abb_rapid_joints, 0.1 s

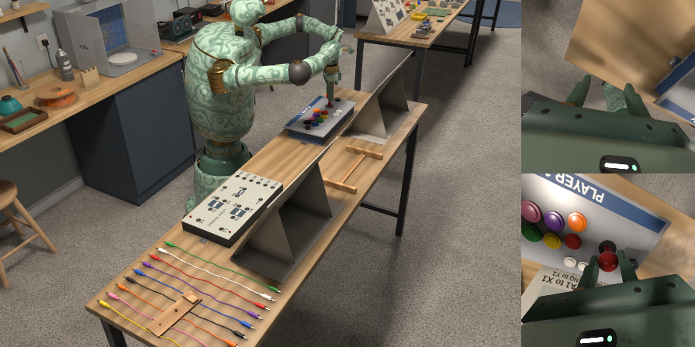R joints 112 6 -94 83 -115 105 27, 513 30 106, 0 1 -100, -29 96 1, 34. L joints 105 56 -87 110 129 -114 91, 498 269 92, -1 0 -100, -2 -100 0, 60. Torso joints 208. Base. Camera 698 -1940 1035, -21 80 -56, 97 22 -5
T_ROB_R: MoveAbsJ [111.8,6.0,-94.3,83.4,-115.4,105.4,26.7], vmax, fine, tool0;
T_ROB_R: g_MoveTo 33.6;
T_ROB_L: MoveAbsJ [104.5,56.1,-87.2,110.2,128.8,-113.7,90.6], vmax, fine, tool0;
T_ROB_L: g_MoveTo 59.8;
Set_torso [207.7];
Set_base [0.0,0.0,0.0];

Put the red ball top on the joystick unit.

T_ROB_R: MoveAbsJ [109.9,6.2,-92.1,83.8,-118.8,107.7,54.1], vmax, fine, tool0;
T_ROB_R: g_MoveTo 24.0;
Set_base [0.0,0.1,0.0];
